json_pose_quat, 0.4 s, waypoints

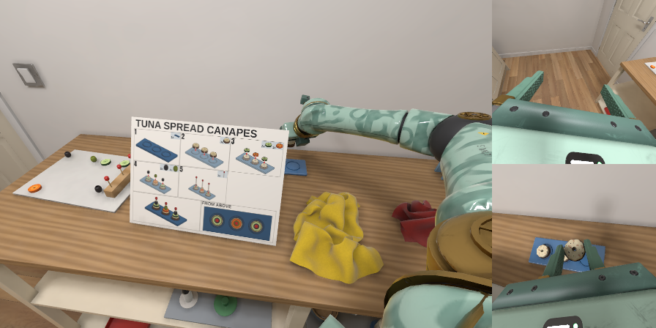R 556 -593 123, 60 -30 -74, -44 -90 1, 38. L 281 573 324, 82 39 -43, 37 -92 -12, 110. Base. Head -38 38. Camera 123 -54 540, 62 -49 -61, -62 -78 0
{"right": {"position": [0.556, -0.593, 0.123], "rotation": [0.086, 0.909, -0.206, 0.351], "gripper": 0.038}, "left": {"position": [0.281, 0.573, 0.324], "rotation": [0.152, -0.835, -0.128, -0.513], "gripper": 0.110}, "base": [0.000, 0.000, 0.000], "head": [-0.671, 0.660]}

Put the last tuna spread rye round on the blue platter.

{"right": {"position": [0.522, -0.597, 0.064], "rotation": [0.097, 0.902, -0.236, 0.348], "gripper": 0.035}}
